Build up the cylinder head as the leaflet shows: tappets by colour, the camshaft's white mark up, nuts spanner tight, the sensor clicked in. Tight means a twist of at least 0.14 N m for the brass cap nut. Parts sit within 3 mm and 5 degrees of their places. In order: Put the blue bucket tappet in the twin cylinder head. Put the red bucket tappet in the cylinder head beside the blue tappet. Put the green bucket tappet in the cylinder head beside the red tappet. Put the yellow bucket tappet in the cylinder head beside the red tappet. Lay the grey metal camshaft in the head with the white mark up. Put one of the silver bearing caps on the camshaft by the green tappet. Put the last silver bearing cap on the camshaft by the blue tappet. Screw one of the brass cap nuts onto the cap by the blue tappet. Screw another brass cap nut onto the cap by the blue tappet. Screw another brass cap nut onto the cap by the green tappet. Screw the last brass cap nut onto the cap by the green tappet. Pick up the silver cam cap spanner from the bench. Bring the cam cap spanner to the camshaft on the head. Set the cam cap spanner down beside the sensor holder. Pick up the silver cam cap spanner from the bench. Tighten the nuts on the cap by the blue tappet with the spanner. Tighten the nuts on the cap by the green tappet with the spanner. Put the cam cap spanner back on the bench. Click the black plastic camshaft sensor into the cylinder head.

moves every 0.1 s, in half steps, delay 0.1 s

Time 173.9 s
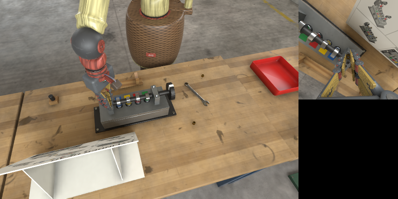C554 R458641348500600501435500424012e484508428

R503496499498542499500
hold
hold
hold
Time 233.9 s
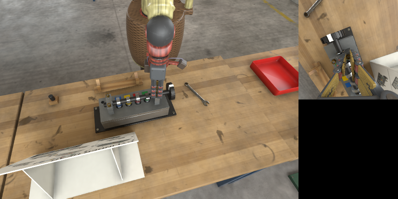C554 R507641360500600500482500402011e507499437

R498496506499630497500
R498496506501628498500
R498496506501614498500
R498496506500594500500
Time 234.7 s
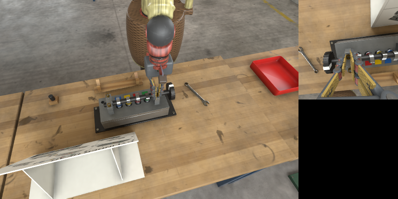C554 R507641360500600499401500483011e507499437

R496496505500500500510
R496496505500500500508
hold
hold
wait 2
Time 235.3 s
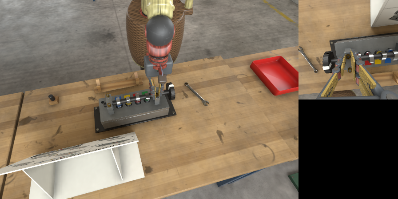C554 R506641360500600500401500483018e506499437

R499496502500474500500
R502496501502426501500
R499496502502388501500
R499496502500374500500
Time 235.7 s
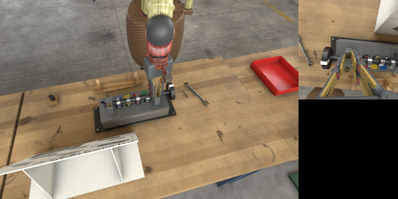C554 R507640360500600500412500453019e507499437

R497498503500372500500
R497496503500372500500
R497496503499372502500
R499496502500372500500
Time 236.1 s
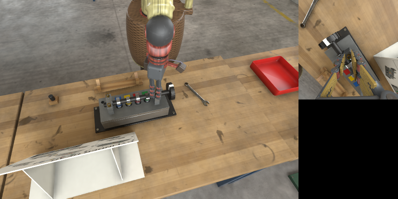C554 R506640360500600500481500402019e506499437

R498498504500372500500
R497498501500372500500
R497496501499372502500
R499496502499370502500
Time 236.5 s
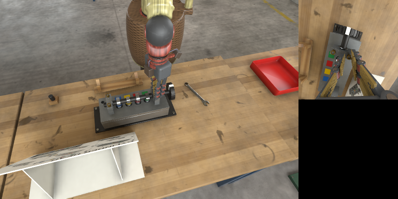C554 R506641360500600500565500424019e506499437

R499496502500370500500
R498498504500372500500
R497496501500372500500
R497496501499372502500
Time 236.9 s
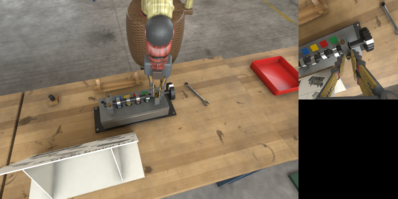C554 R506641360500600500600500503019e506499437

R497496501499372502500
R499498502499372502500
R499498502499372502500
R499496502500370500500
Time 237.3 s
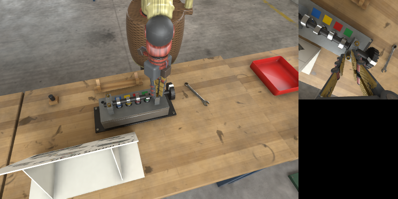C554 R506641360500600500560500580019e506499437

R498496504500370500500
R498496504499372502500
R498496504499380502500
R499496502499396502500
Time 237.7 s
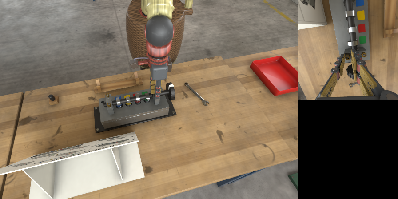C554 R506641360500600500475500597019e506499437

R499496502500426500481
R499498502500464500500
hold
hold
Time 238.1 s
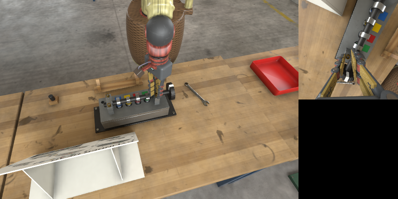C554 R507641360500600500437500577017e506499437

R498496504500500500500
hold
hold
hold
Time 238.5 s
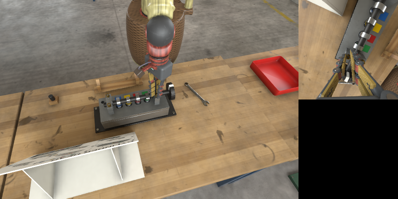C554 R507641360500600500436500577012e507499437

R498496506500528500500
R496496505500576500500
R496496505501612498500
R496496505501626498500
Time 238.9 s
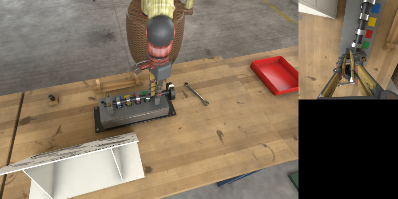C554 R507641360500600499464500593011e507499437

R498496506501630498500
R498496506501632498500
R498496506501630498500
R498496506501630498500
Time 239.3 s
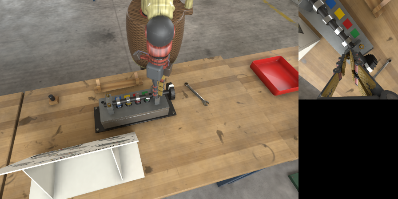C554 R507641360500600500550500586011e507499437

R498496506501630498500
R498496506501630498500
R498496506501630498500
R498496506501630498500
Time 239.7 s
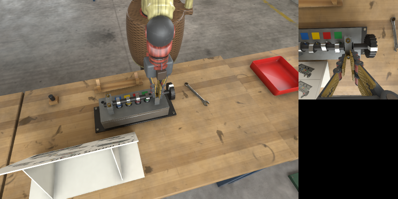C554 R506641360500600500599500515011e507499437

R498496506501630498500
R498496506499632497500
R498496506499632497500
R498496506499630497500
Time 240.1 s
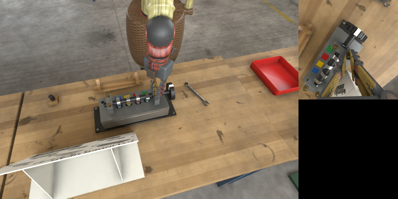C554 R506641360500600500573500432011e507499437

R498496506501630498500
R498496506501630498500
R498496506501630498500
R498496506501630498500
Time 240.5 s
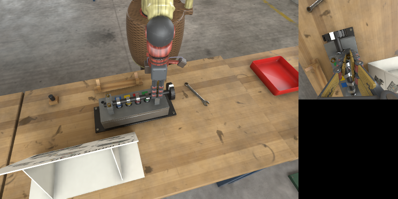C554 R507641360500600500493500400011e507499437

R498496506500630500500
R498496506500632500500
R498496506500622500500
R498496506500606500500
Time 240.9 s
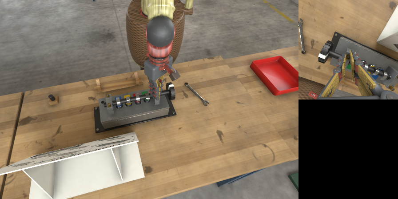C554 R507641360500600500417500444011e507499437

R498496506498576499510
R498496506498540499508
hold
hold
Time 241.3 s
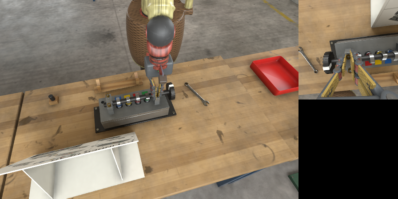C554 R507641360500600499401500484011e507499437

hold
hold
R497496501500474500500
R497496501502426501500
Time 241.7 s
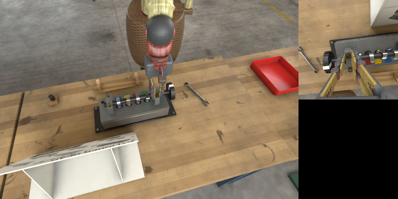C554 R507641360500600499401500483019e507499437

R497496501502388501500
R499498502500372500500
R498498504500372500500
R498496504500372500500
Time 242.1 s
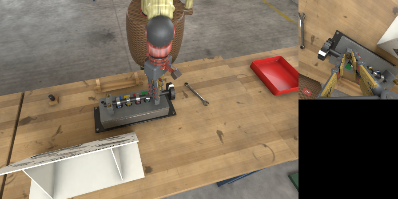C554 R507641360500600500441500420019e507499437

R497494501500372500500
R497496501500370500500
R497498503499372502500
R498498504499372502500
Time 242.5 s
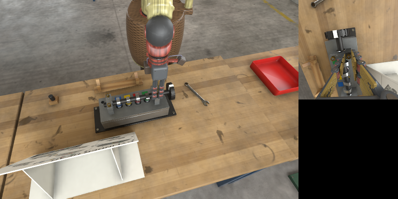C554 R506641360500600500526500403019e506499437

R499496502500372500500
R499496502500370500500
R497496501500372500500
R497496501499372502500
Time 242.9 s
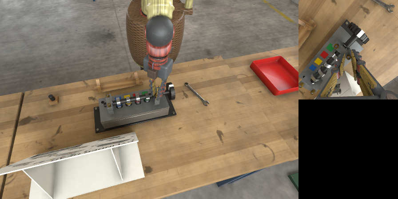C554 R506641360500600500592500460019e506499437

R497496501499372502500
R499498502499370502500
R499498502500372500500
R499496502500372500500
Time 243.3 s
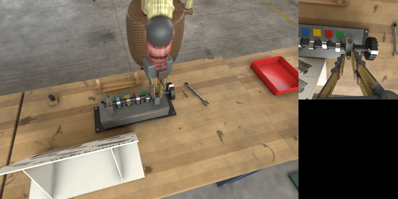C554 R506641360500600500589500547019e506499437

R497496501499390502500
R498496504499420502500
R498496504500454500481
R499496502500480500500
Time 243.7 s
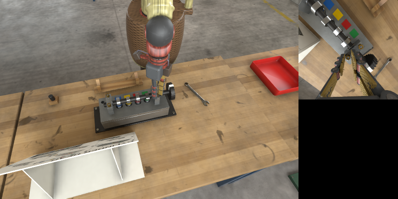C554 R506641360500600500539500592019e506499437

hold
hold
hold
hold
hold
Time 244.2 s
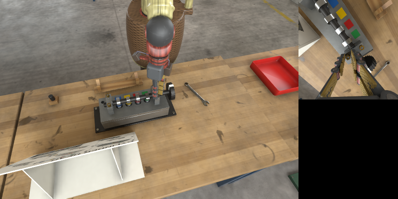C554 R506641360500600500535500594019e507499437

hold
hold
hold
hold
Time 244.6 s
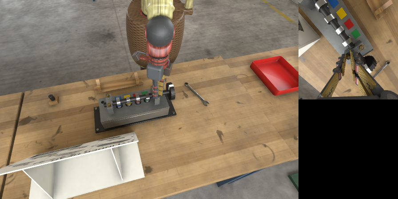C554 R506641360500600500535500594012e506499437

hold
hold
hold
R498496504500550500500
R498496504501600498500
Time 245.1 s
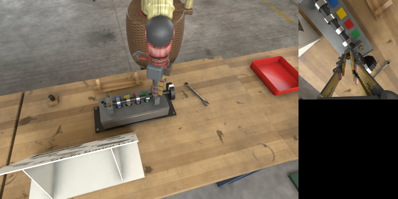C554 R506641360500600500537500593012e506499437

R498496506501626498500
R498496506499628497500
R498496506500628500500
R498496504501628498500
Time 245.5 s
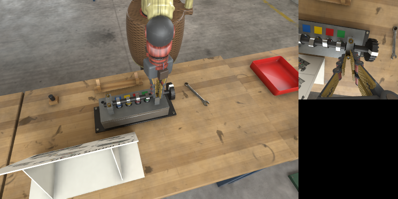C554 R506641360500600500595500532012e506499437

R498496504501628498500
R496496505499630497500
R496496505499630497500
R496496505501628498500
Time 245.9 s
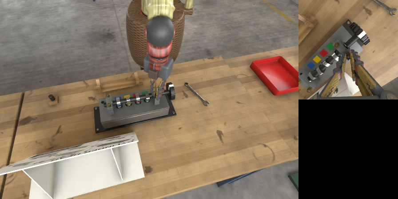C554 R507641360500600500584500446012e507499437

R496496505501628498500
R496496505500628500500
R498496506500630500500
R498496506500628500500
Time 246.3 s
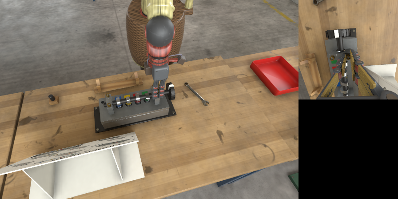C554 R507641360500600500499500400012e506499437

R498496506501628498500
R496496505501628498500
R498496506501630498500
R498496506500624500500
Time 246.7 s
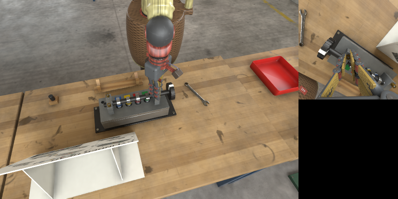C554 R507641360500600500429500430012e506499437

R498496506500596500500
R497496507501562498510
R497496507503530499507
hold
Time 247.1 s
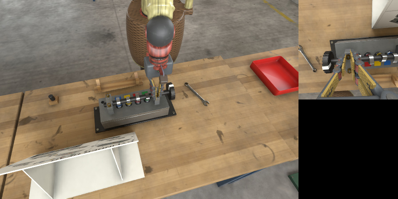C554 R507641360500600499402500482012e507499437

hold
R498496504500500500500
hold
R498498499500492500500
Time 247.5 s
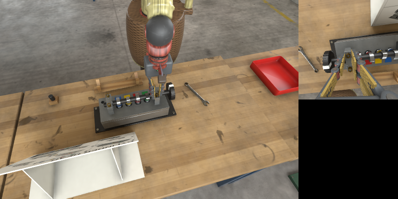C554 R506641361500600500401500484019e506499437

R498498499500450500500
R497496501500404500500
R498496504499378502500
R498496504499372502500
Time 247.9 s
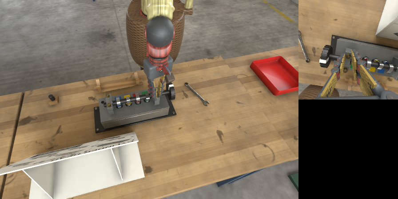C554 R506641360500600500417500444019e506499436

R498498504500370500500
R497496501500370500500
R497496501500372500500
R498496504500372500500
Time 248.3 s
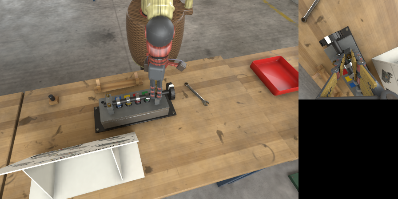C554 R506641360500600500492500400019e506499437

R498496504500372500500
R497496503499372502500
R497496501499372502500
R499498502499372502500
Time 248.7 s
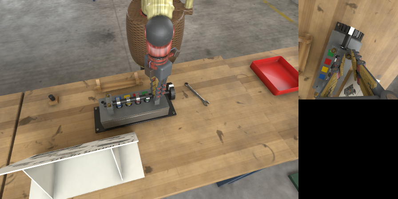C554 R506641360500600500573500432019e506499437

R499498502502372501500
R499498502502370501500
R497496501500370500500
R497496501500372500500
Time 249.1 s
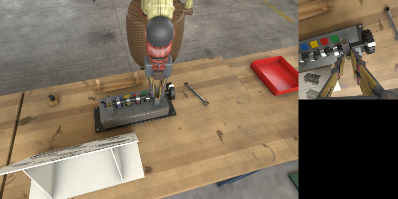C554 R506641360500600500599500515019e506499436

R498496504499372502500
R499496502499378502500
R499498502500404500500
R497496501500438500481
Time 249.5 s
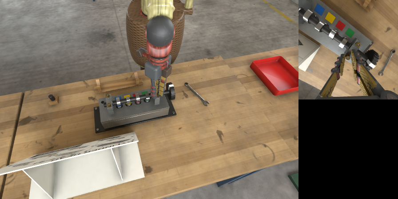C554 R506641360500600500553500585019e507499437

R498498504500470500500
R498496504
hold
hold
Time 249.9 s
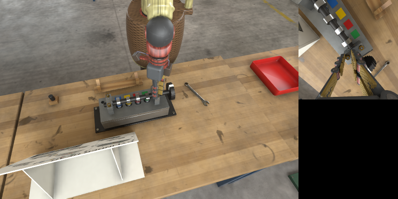C554 R506641360500600500536500593019e506499436

hold
hold
hold
R500498504500508500500
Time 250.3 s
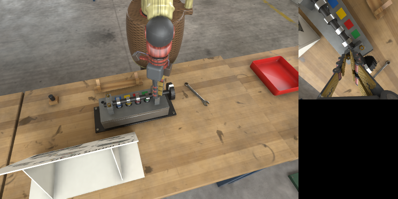C554 R506641360500600500536500593012e506499437

R498498504500548500500
R498498504501596498500
R498498504499622497500
R498498504499628497500
